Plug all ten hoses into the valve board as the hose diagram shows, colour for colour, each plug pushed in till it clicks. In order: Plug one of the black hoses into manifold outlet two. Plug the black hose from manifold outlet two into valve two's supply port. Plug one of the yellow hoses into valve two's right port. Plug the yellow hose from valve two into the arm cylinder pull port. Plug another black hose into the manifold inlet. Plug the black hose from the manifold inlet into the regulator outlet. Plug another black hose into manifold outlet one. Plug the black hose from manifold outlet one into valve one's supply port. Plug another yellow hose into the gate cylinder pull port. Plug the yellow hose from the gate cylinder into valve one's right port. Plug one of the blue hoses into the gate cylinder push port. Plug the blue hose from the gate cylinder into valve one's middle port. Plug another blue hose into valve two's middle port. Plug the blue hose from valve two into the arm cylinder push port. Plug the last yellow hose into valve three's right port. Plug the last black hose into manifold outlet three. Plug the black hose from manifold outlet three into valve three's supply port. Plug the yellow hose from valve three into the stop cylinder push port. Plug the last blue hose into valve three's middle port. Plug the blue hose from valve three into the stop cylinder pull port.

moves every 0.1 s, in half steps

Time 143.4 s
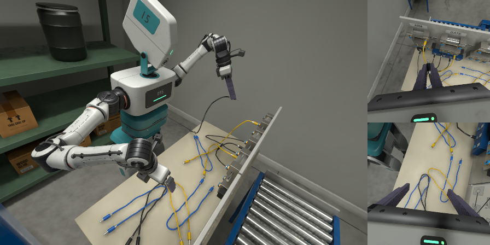C536 R492648348521593531585499447128e411613340 L578598442548586486472499404012e547549526

R427444466504534501500 L491600468500520500500e528524498
R427448466504534499500 L493602468499520502500e525522493
R429450465503534499500 L491602468499520502500e529526488
R434456469503530499500 L491600468500520500500e529528482
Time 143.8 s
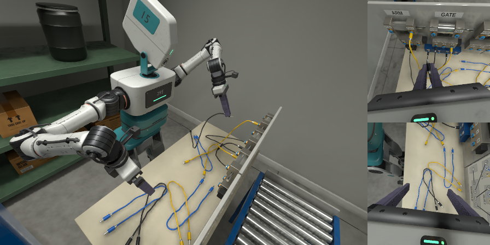C536 R476636341530592527568499427128e395608345 L576621434546586479458499409012e554555524

R443466474503524499500 L491600468500520500500e529528480
R464478482500516500500 L491602470500520500500e529530476
R482488490500510500500 L491602470499520502500e528530471
R493496496 L495600469499520502500e527534467
